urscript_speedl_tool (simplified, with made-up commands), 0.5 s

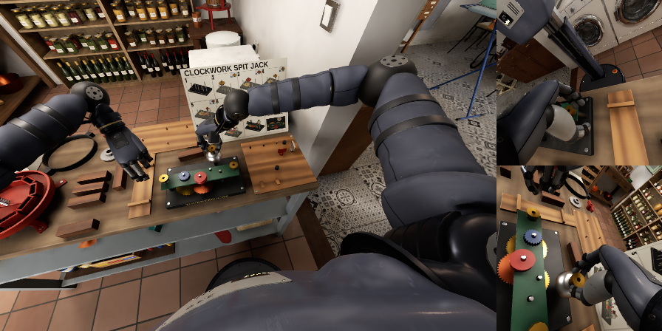R -127 458 396, 0 100 0, -92 0 38, 21, tips 15 29 124, 24 63 126, 6 66 125, -10 41 57, -22 42 52. L -335 446 292, 1 100 0, -61 1 79, 34, tips 15 -22 124, 23 -71 126, 6 -71 125, -10 -40 66, -22 -40 59. Base. Camera 1399, 0 82 58, 100 0 0

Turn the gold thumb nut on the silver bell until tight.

right: speedl(in_tool([0.001, 0.001, 0.000, 0.01, 0.00, 1.73]), a=5)
right: rq_move(239)
right: set_thumb([0.000, 0.000, 0.000])
right: set_index([0.000, 0.000, 0.000])
right: set_middle([0.000, 0.000, 0.000])
right: set_ring([0.000, 0.000, 0.000])
right: set_little([-0.001, 0.001, -0.003])
left: speedl(in_tool([-0.001, 0.000, 0.000, 0.00, 0.00, 0.00]), a=5)
left: rq_move(165)
left: set_thumb([0.000, 0.000, 0.000])
left: set_index([0.000, 0.000, 0.000])
left: set_middle([0.000, 0.000, 0.000])
left: set_ring([0.000, 0.000, 0.000])
left: set_little([0.000, 0.000, 0.000])
set_base([0.000, 0.000, 0.000])
